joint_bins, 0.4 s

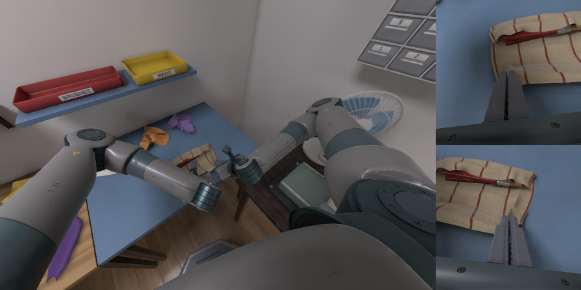R joints 72 48 -117 143 3 -81 100, 494 -180 53, 69 15 -71, 21 -98 0, 2. L joints 78 -3 -118 125 38 -112 144, 464 -30 55, 69 13 -72, 20 -98 0, 2. Torso joints 708. Base. Head -23 49. Camera 127 -32 649, 60 -25 -76, -38 -92 0

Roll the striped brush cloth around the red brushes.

140 128 133 129 150 131 124 1 143 129 129 131 143 141 131 0 128 128 128 128 128 128
